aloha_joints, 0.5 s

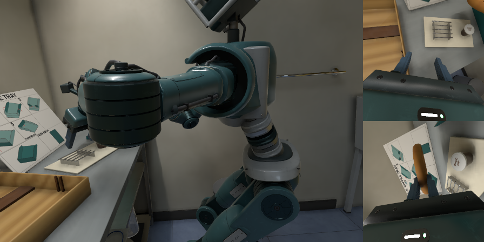R joints 42 6 -51 106 -11 -77 138, 570 24 956, 92 17 -34, -34 -3 -94, 19. L joints 94 82 -91 133 69 -61 41, 442 280 944, 60 -17 -79, -27 -96 0, 60. Torso joints 318. Base. Camera -39 760 1147, 31 -91 -26, -95 -31 -6
[1.645, 1.438, -1.594, 2.316, 1.199, -1.063, 0.711, 0.54, 0.737, 0.097, -0.887, 1.851, -0.200, -1.342, 2.401, 0.17, 0.318, 0.000, 0.000, 0.000]

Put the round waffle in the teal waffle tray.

[1.645, 1.437, -1.594, 2.316, 1.198, -1.064, 0.712, 0.54, 0.714, 0.342, -0.704, 1.920, 0.017, -1.288, 2.310, 0.16, 0.319, 0.000, 0.000, 0.000]
